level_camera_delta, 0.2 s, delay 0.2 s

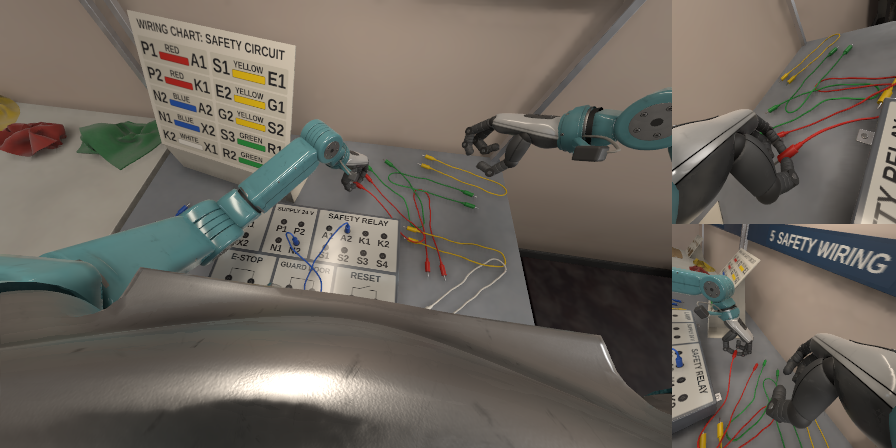R 278 357 317, -34 94 -5, -42 -10 90, 11, tips 18 29 106, 18 66 108, 6 44 74. L 57 542 390, 5 98 -20, -63 -12 -77, 1, tips 18 -34 106, 19 -57 107, 7 -44 68. Base. Camera 1425, 0 90 44, 100 0 0

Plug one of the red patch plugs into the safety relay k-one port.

R438507492501497508501t500500500i500500500m500500500 L499458455473482483499t500493497i501505498m500500496 B500500500
